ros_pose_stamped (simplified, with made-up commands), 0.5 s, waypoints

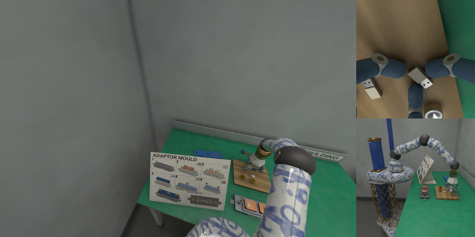R 627 -51 20, 0 1 -100, 79 -61 -1, 26, tips 0 -21 133, 18 10 132, -18 10 133. Base. Camera 16 192 812, 68 37 -63, 48 -88 0
pose: {position: {x: 0.6271, y: -0.0505, z: 0.0204}, orientation: {x: -0.898, y: -0.440, z: -0.001, w: 0.004}}
gripper: {position: 0.0256}
thumb: {thumb_x: 0.0000, thumb_y: -0.0210, thumb_z: 0.1325}
index: {index_x: 0.0184, index_y: 0.0101, index_z: 0.1324}
middle: {middle_x: -0.0178, middle_y: 0.0101, middle_z: 0.1329}
base: {forward: 0.0000, left: 0.0000, turn_left: 0.000}

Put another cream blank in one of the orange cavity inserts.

pose: {position: {x: 0.6272, y: -0.0509, z: 0.0202}, orientation: {x: -0.898, y: -0.440, z: -0.001, w: 0.003}}
gripper: {position: 0.0153}
thumb: {thumb_x: 0.0000, thumb_y: -0.0160, thumb_z: 0.1325}
index: {index_x: 0.0144, index_y: 0.0081, index_z: 0.1324}
middle: {middle_x: -0.0128, middle_y: 0.0071, middle_z: 0.1329}
base: {forward: 0.0000, left: -0.0001, turn_left: 0.000}
